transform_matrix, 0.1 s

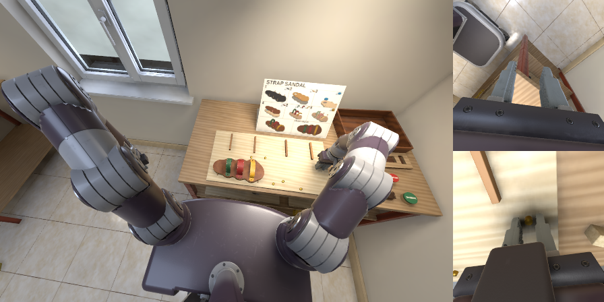R 461 -436 26, -1 1 -100, 0 -100 -1, 24. L 253 401 165, 1 1 -100, 84 54 1, 38. Base. Camera 9 9 849, 50 7 -86, 14 -99 0
right matrix: 1.000 -0.003 -0.007 0.461 -0.003 -1.000 0.010 -0.436 -0.007 -0.010 -1.000 0.026; gripper: 0.024
left matrix: -0.542 0.841 0.006 0.253 0.841 0.542 0.008 0.401 0.003 0.009 -1.000 0.165; gripper: 0.038
base: 0.000 0.000 0.000

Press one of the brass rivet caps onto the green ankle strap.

right matrix: 1.000 -0.003 -0.006 0.461 -0.003 -1.000 0.005 -0.436 -0.006 -0.005 -1.000 0.026
left matrix: -0.542 0.841 0.006 0.253 0.841 0.542 0.007 0.401 0.003 0.009 -1.000 0.165
